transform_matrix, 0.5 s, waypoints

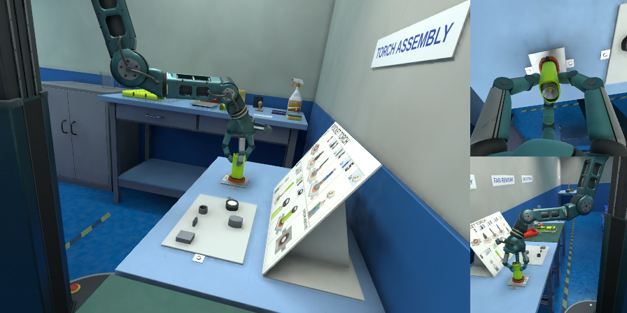R 497 -4 80, 2 -2 -100, -95 -32 -1, 28, tips 0 -22 151, 21 12 151, -18 10 151. Base. Camera 197 -768 361, 34 89 -31, 94 -32 11
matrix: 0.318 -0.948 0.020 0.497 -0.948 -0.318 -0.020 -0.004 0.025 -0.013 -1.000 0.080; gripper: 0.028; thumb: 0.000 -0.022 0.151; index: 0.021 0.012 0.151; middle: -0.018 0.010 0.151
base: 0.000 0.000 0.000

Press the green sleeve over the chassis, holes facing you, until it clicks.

matrix: 0.319 -0.948 0.004 0.496 -0.947 -0.319 -0.021 -0.004 0.021 0.003 -1.000 0.077; gripper: 0.015; thumb: 0.000 -0.023 0.151; index: 0.020 0.012 0.151; middle: -0.017 0.010 0.150
